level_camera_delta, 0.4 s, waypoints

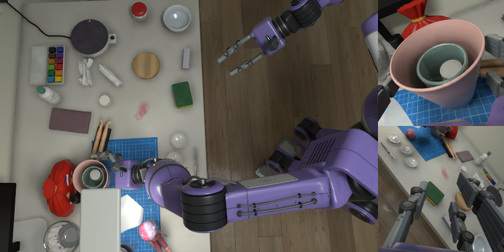R 122 895 369, -75 53 -38, -60 -33 73, 42. L -329 1074 20, -92 39 -7, -3 11 99, 128. Camera 1919, -1 98 19, 100 1 0

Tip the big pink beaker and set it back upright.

R500500500 L561482501501500497500
